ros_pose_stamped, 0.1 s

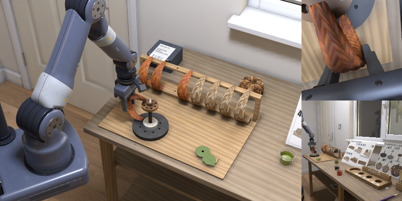R 413 192 827, 0 0 -100, -82 -58 0, 40. Base. Camera -55 -1100 2115, 29 67 -68, 91 -41 -2
pose: {position: {x: 0.4131, y: 0.1918, z: 0.8268}, orientation: {x: 0.888, y: -0.461, z: 0.002, w: 0.001}}
gripper: {position: 0.0398}
base: {forward: 0.0000, left: 0.0000, turn_left: 0.000}

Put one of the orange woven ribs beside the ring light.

pose: {position: {x: 0.4137, y: 0.1916, z: 0.8211}, orientation: {x: 0.888, y: -0.461, z: 0.003, w: 0.001}}
gripper: {position: 0.0301}
base: {forward: 0.0001, left: 0.0000, turn_left: 0.000}
